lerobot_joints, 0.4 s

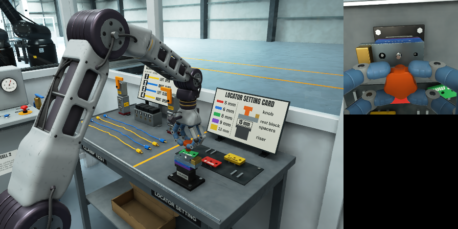R joints -7 27 95 0 59 -82, 848 64 142, -1 -1 -100, 2 100 -1, 19, tips 18 -19 131, 18 16 131, -18 15 130, -18 -15 130. Torso joints 398. Base. Camera 195 -536 588, 65 68 -34, 71 -70 -3
{"j1.pos": -6.6, "j2.pos": 26.9, "j3.pos": 95.0, "j4.pos": -0.3, "j5.pos": 58.8, "j6.pos": -82.2, "grip.pos": 15, "thumb_x.pos": 18.1, "thumb_y.pos": -18.5, "thumb_z.pos": 130.8, "index_x.pos": 18.4, "index_y.pos": 16.5, "index_z.pos": 130.8, "middle_x.pos": -18.4, "middle_y.pos": 14.6, "middle_z.pos": 129.7, "ring_x.pos": -18.4, "ring_y.pos": -15.3, "ring_z.pos": 130.5, "t1.pos": 397.9, "forward.pos": 0.0, "left.pos": 0.0, "turn_left.pos": 0.0}

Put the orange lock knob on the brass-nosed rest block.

{"j1.pos": -6.6, "j2.pos": 25.6, "j3.pos": 97.0, "j4.pos": -0.2, "j5.pos": 57.7, "j6.pos": -126.7, "grip.pos": 3, "thumb_x.pos": 18.1, "thumb_y.pos": -16.5, "thumb_z.pos": 129.8, "index_x.pos": 18.4, "index_y.pos": 12.5, "index_z.pos": 128.9, "middle_x.pos": -18.4, "middle_y.pos": 13.3, "middle_z.pos": 128.9, "ring_x.pos": -18.4, "ring_y.pos": -12.3, "ring_z.pos": 129.5, "t1.pos": 397.9, "forward.pos": -0.1, "left.pos": 0.0, "turn_left.pos": 0.0}
